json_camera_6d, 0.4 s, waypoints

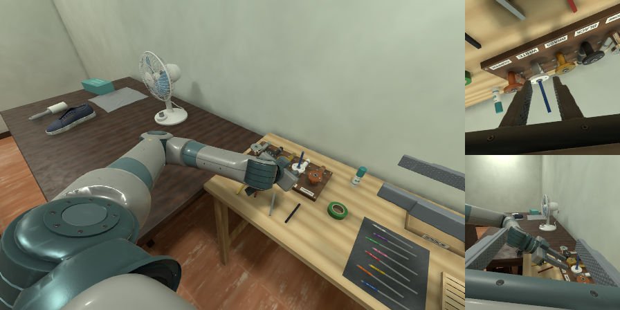R 301 37 349, -66 -43 61, 75 -33 58, 128. L 208 51 704, 53 2 85, -66 -62 43, 40. Camera 602, 0 -76 -65
{"right": {"position": [0.301, 0.037, 0.349], "rotation": [0.049, -0.842, -0.537, 0.746, -0.326, 0.580], "gripper": 0.128}, "left": {"position": [0.208, 0.051, 0.704], "rotation": [-0.530, 0.786, 0.318, -0.660, -0.618, 0.426], "gripper": 0.040}}

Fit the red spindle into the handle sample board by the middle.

{"right": {"position": [0.301, 0.037, 0.349], "rotation": [0.048, -0.842, -0.537, 0.747, -0.326, 0.580], "gripper": 0.128}, "left": {"position": [0.164, 0.055, 0.693], "rotation": [-0.877, 0.243, 0.414, -0.173, -0.964, 0.199], "gripper": 0.040}}
